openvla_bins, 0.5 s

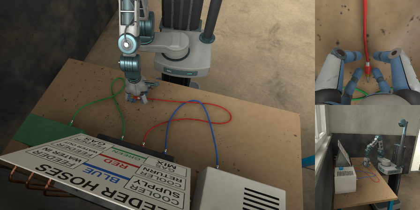R -93 -42 937, 4 46 89, -82 52 -23, 44, tips 0 -32 157, 31 0 157, 0 31 158, -32 0 157. Base. Camera 830, -4 -47 -88

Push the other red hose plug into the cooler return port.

128 131 133 128 128 128 68 128 130 128 126 128 128 128 125 128 131 128 128 128 128 128
